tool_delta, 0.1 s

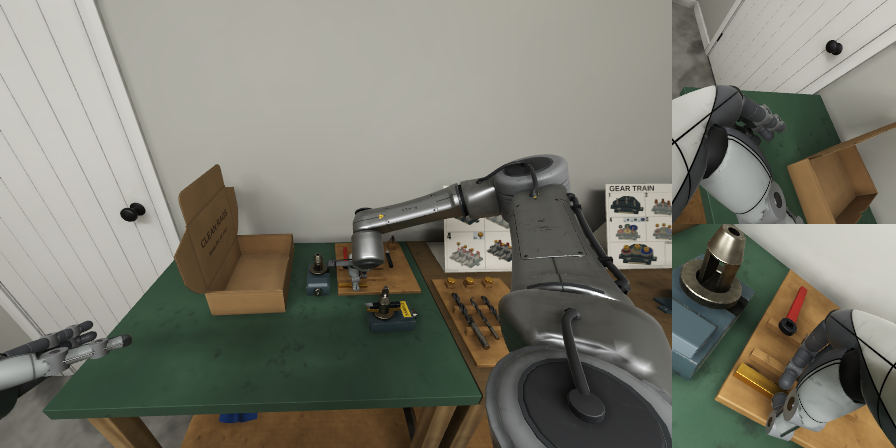R 60 549 599, 0 100 0, 0 0 100, 0, tips 18 41 123, 19 63 124, 7 47 80, -11 43 71. L -340 315 238, 46 29 84, 86 -37 -34, 104, tips 9 10 133, 25 -112 135, 6 -113 135, -11 -113 131. Base. Camera 573, 0 48 87, 100 0 0

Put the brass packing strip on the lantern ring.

R500500500500500500501t500504497i501492497m500500497r500500497 L500500500 B500500500
